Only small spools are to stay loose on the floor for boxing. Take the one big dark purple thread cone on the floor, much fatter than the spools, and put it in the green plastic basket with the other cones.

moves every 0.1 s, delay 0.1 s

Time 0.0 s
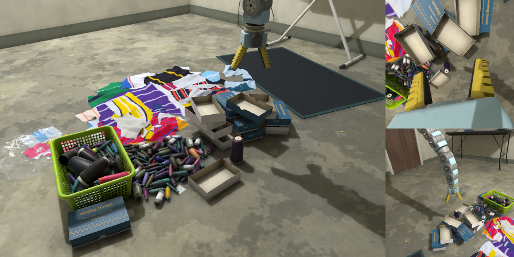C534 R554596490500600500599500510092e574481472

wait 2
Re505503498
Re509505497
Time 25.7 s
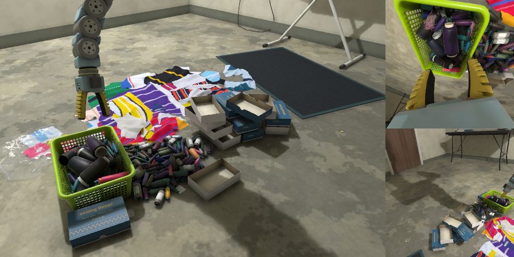C534 R418622451508589455565529570081e429526518

R509473511504502507500e511489524
R512473517505502508500e512487527
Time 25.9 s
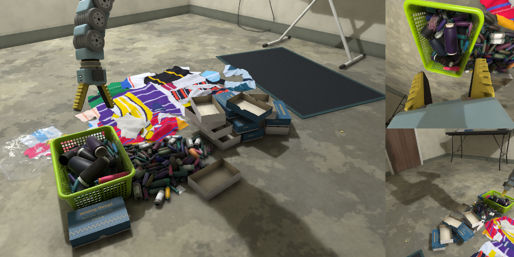C534 R419616453502591458564531570092e431524523

R512476519504502508500e514489524
R510482517504502507500e516493518
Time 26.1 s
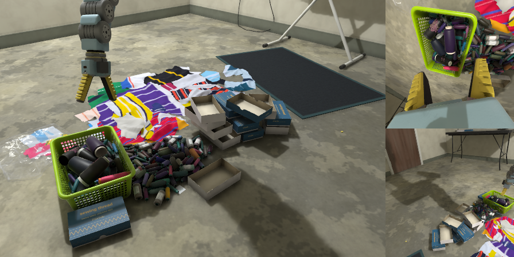C534 R422610457496592462563532570092e434522529

R506488509503501505500e513496510
R502494503e507499504
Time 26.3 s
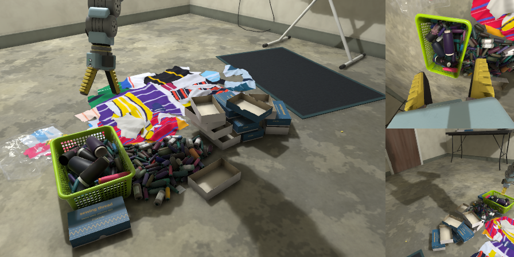C534 R424606460490593464563534570092e437520533

hold
hold
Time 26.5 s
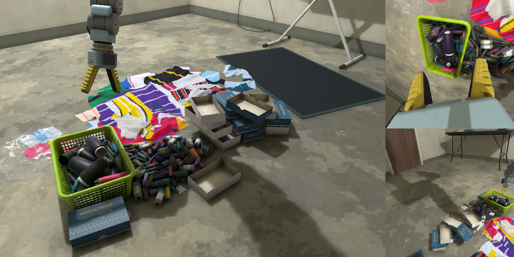C534 R424605460490593465562534571092e439519534

R500500500
hold
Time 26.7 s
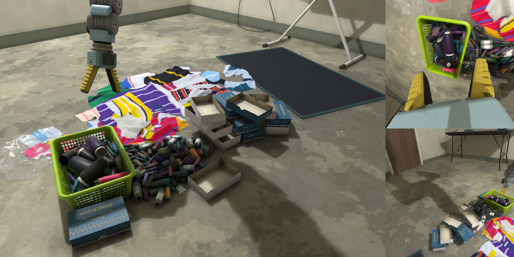C534 R424605460490593465562534571092e439520534

hold
hold
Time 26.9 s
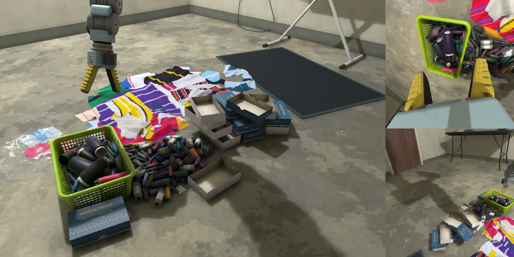C534 R424605461490593465562534571092e439520534

hold
hold
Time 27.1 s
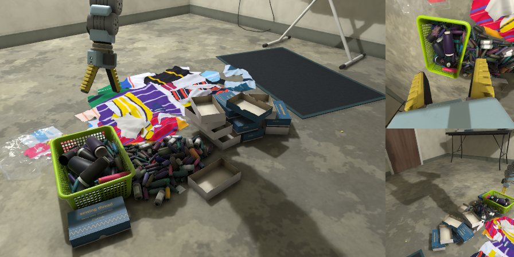C534 R424605460490593465562534571092e439520534

hold
hold
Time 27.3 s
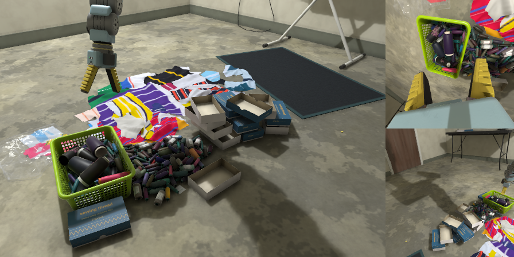C534 R424605460490593465562534571092e439520534

done
